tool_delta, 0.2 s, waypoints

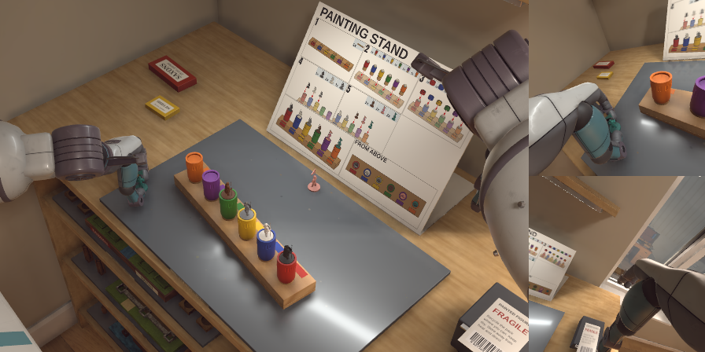R 325 597 622, 9 99 9, 82 -12 56, 119, tips 21 -14 152, 30 130 154, 6 130 155. L -244 988 977, 21 98 3, 1 3 -100, 11, tips 24 -35 133, 26 -80 135, 8 -54 93. Camera 997, 0 70 72, 100 0 0

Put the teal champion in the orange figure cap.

R501501501501500499500t500500500i500500500m500500500 L500499501501500501499t500501499i501502500m500500497
